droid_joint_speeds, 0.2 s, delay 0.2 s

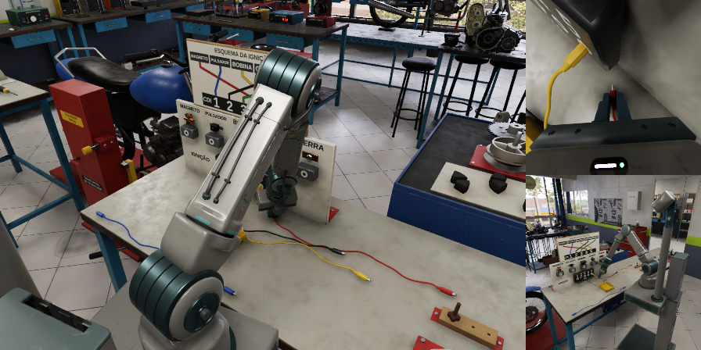R joints 17 43 21 117 54 3 -94, 584 57 15, 36 26 -90, 59 -81 0, 11. Torso joints 591. Base. Camera -230 -280 714, 77 35 -54, 41 -91 -1

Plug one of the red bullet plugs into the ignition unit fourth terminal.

[0.02, -0.16, 0.06, 0.17, 0.04, -0.03, 0.06, 1.00, 0.000, 0.000, 0.000, 0.00]
